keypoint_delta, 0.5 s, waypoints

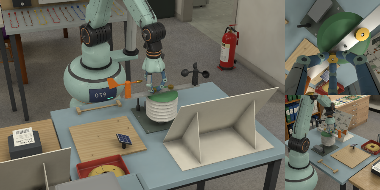R 46 793 1462, 1 100 -1, 58 -1 -81, 19, tips 0 -17 146, 17 8 147, -14 9 146. Base. Camera 979, 0 49 87, 100 0 0

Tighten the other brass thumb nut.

R500499500496501506505501492t500495500i505503500m495503500 B500500500
